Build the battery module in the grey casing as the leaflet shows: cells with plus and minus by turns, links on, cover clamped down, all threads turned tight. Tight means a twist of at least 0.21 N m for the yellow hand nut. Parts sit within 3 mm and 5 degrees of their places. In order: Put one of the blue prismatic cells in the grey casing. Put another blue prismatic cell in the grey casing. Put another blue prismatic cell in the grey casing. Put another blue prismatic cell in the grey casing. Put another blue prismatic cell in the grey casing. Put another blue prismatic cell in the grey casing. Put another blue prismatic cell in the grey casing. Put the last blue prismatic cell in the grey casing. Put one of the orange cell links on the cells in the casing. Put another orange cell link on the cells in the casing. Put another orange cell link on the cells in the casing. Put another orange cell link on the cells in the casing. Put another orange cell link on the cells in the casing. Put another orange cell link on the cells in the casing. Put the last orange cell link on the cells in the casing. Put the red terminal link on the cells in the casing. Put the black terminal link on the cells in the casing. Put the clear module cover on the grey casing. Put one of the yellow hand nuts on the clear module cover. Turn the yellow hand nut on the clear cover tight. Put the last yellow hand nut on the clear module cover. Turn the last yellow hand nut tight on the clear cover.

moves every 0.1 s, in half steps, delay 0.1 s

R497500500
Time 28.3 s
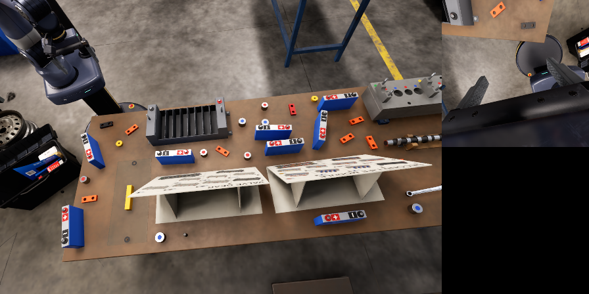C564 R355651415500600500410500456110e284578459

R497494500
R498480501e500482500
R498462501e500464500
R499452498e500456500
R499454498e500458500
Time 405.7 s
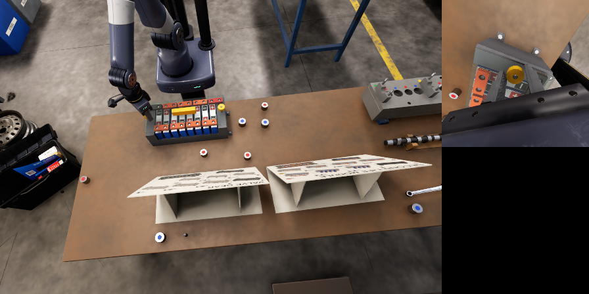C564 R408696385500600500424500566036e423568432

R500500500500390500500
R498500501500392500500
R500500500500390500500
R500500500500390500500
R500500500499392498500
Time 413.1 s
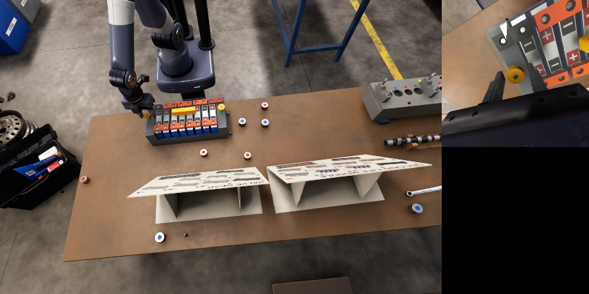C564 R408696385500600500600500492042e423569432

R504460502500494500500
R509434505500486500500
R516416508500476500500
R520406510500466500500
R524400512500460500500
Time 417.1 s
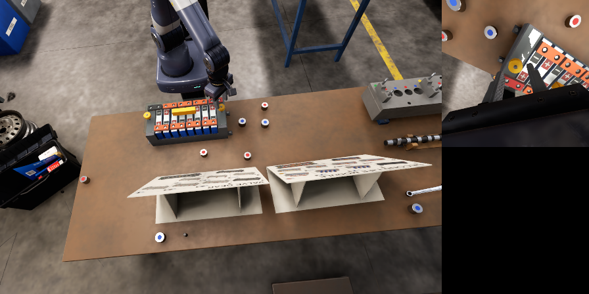C564 R487687391500600500437500422042e450568439

R497538500
R498532501
R498522501
R498512501
hold
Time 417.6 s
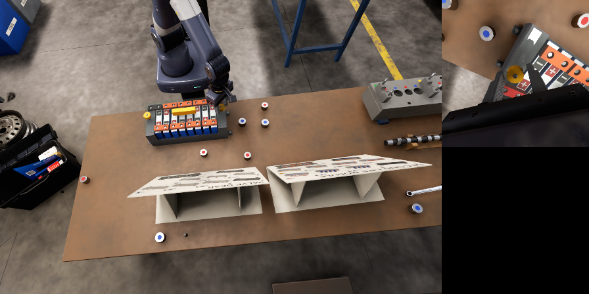C564 R487695391500600500437500422042e454570433

hold
hold
R497498500499544498460
R497498500499588498460
R498498501500602500460
R498500501500602500467
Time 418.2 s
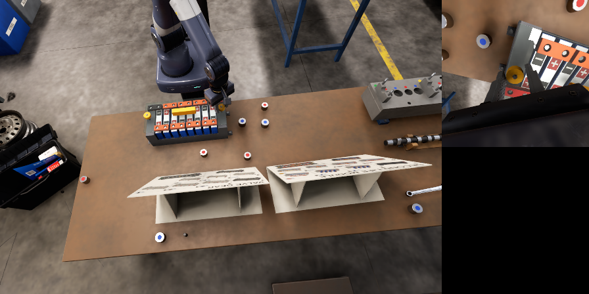C564 R487696391500600500416500446033e454570433

R499500498499604498500
R498498501500484500500
hold
hold
R498498501500496500500
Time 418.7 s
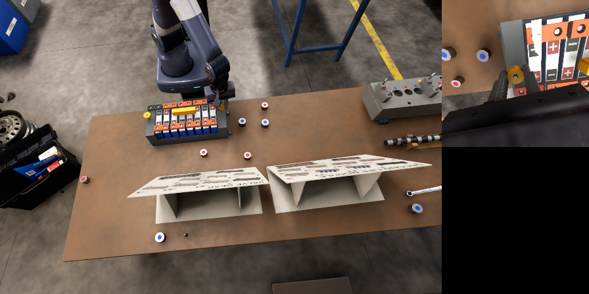C564 R487696391500600500403500476029e454570433

hold
R498498501500506500500
R498498501500544500500
R498498501500588500500
R498500501500608500500
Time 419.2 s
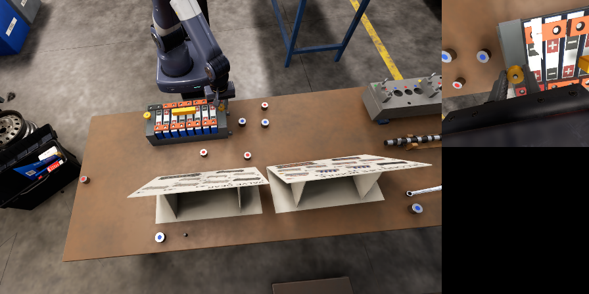C564 R487696391500600500402500481029e454570433

R498500501499612498493
R498500501499610498500
R500500500500610497500
R499500498500612497493
R499498498499612498500
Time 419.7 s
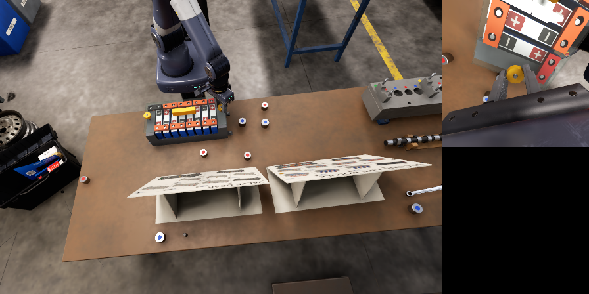C564 R487696391500600500439500579030e454570433

R500498500499612498500
R500500500499604498500
R499500498500566500500
R497500500500524500500
R499498498499506498493
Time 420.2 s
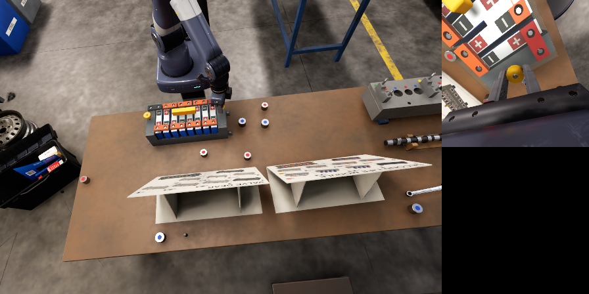C564 R487696391499600500524500597029e454571433

hold
hold
hold
R497498500498498501514
hold
hold
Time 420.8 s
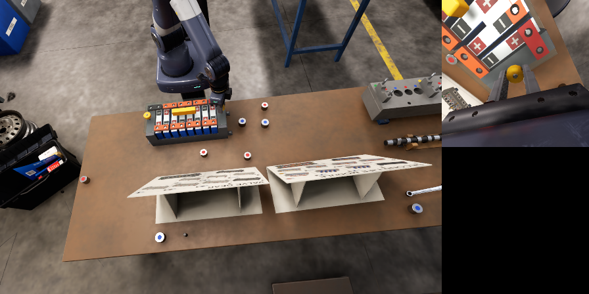C564 R487696391500600500526500596028e454570433

R498500501
hold
hold
hold
R498480501
R497456502
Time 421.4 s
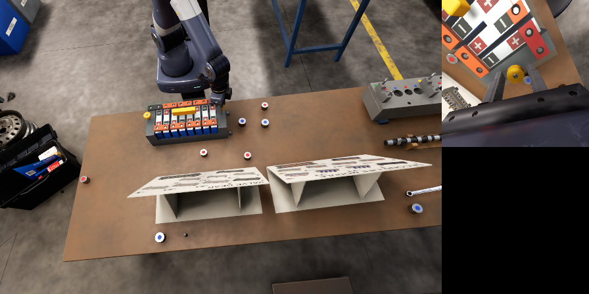C564 R487696391499600500526501597042e454570433

R496430511
R496412521
R497406532
R495412539
R494432535
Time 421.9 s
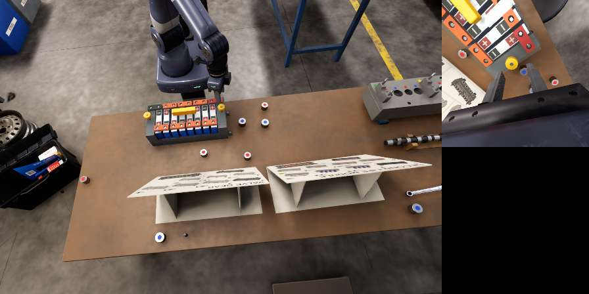C564 R487679394500600499526501597042e444565447

R495456526
R498478514
hold
R498500501
hold
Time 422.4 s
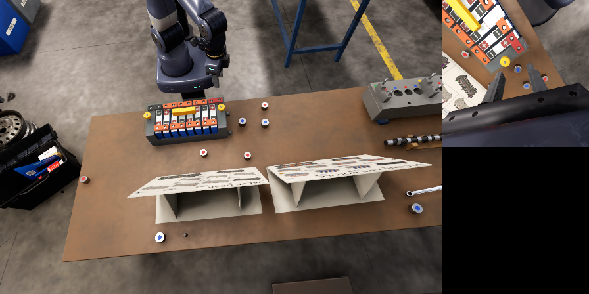C564 R486666401499600499526501597042e437564456

R497502500
R500510493502494499500
R500522487502484499500
R501536482500476500500
R500544477500470500500
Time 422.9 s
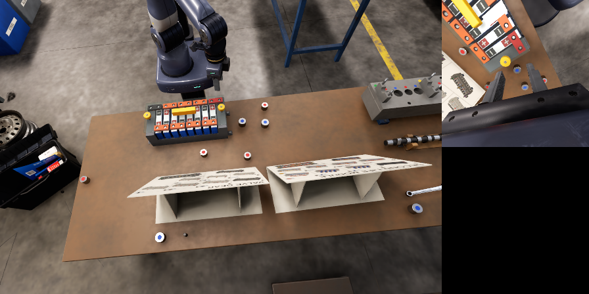C564 R486668400500600500520500598042e439564454

R500548474500466500500
R500550474499466498500
R502554476499468498500
R501556479500472500500
R500560487500482500500
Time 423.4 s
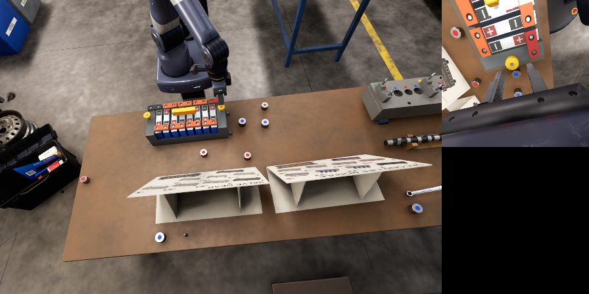C564 R487684393500600500487500599042e447566443

R499558496
R497544500
R498528501
R498514501
hold
